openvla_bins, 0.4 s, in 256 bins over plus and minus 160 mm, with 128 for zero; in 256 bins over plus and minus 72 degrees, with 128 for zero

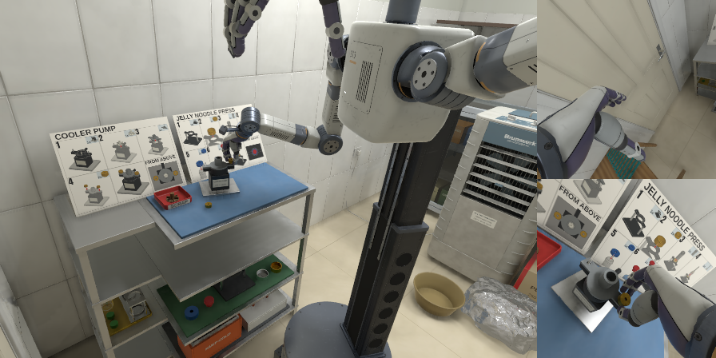R -150 -77 1276, -6 88 47, -60 -41 69, 24, tips 13 27 124, 24 67 125, 6 66 124, -10 40 60, -22 40 54. L 22 -148 348, -6 88 47, 97 -5 22, 96, tips 15 12 123, 21 -106 124, 4 -106 125, -13 -107 122, -28 -104 102. Camera 676, 6 -88 -47

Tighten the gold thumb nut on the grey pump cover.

128 128 128 130 95 111 10 131 143 124 126 121 126 128 121 126 128 128 129 129 128 129 128 128 128 128 128 128 255 128 128 128 128 128 128 128 128 128 128 128 128 128 128 128
